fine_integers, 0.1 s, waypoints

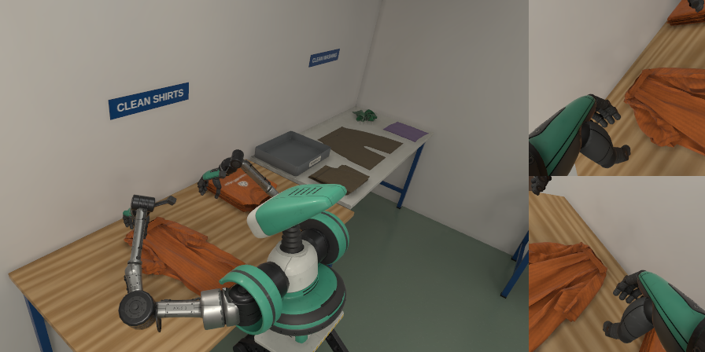R 595 -146 1036, 0 0 -100, 93 36 0, 48, tips 15 15 124, 21 78 125, 4 78 125, -12 78 122, -27 81 109. L 592 199 1029, 0 1 -100, -94 34 0, 47, tips 15 -15 124, 21 -78 126, 4 -78 125, -12 -78 121, -27 -80 109. Base. Camera -367 821 1964, 50 -70 -51, -77 -63 11
59501,-14559,103581,-17695,-25932,-57,4753,1492,1544,12447,2079,7802,12505,388,7791,12522,-1220,7825,12193,-2705,8062,10935,59238,19891,102927,-18006,25695,59,4732,1495,-1543,12398,2085,-7787,12551,407,-7763,12514,-1210,-7792,12134,-2747,-8041,10931,0,0,0

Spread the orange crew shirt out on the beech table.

60706,-13834,102237,-16984,-26600,229,4814,1473,1542,12454,2093,7851,12518,385,7777,12518,-1203,7791,12203,-2700,8076,10934,60378,19397,101683,-17093,26050,322,4735,1481,-1552,12398,2095,-7814,12487,439,-7845,12585,-1207,-7794,12131,-2740,-8045,10929,14,10,1
